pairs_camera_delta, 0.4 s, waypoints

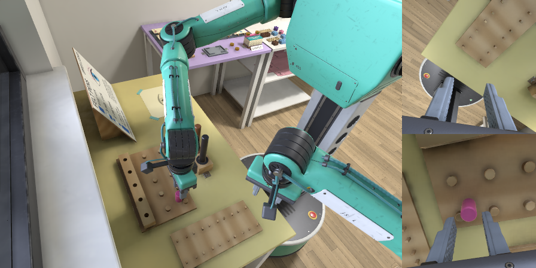R -64 168 752, -8 69 72, -46 -67 59, 34. L 160 152 608, 2 57 82, -84 -43 32, 40. Base. Camera 733, 8 -69 -72

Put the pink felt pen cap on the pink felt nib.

R: position x=-6 y=+24 z=+23 rotation rx=+0.0 ry=+0.0 rz=-0.1 | L: position x=+0 y=+0 z=+0 | base forward=+0 left=+0 turn_left=+0.0
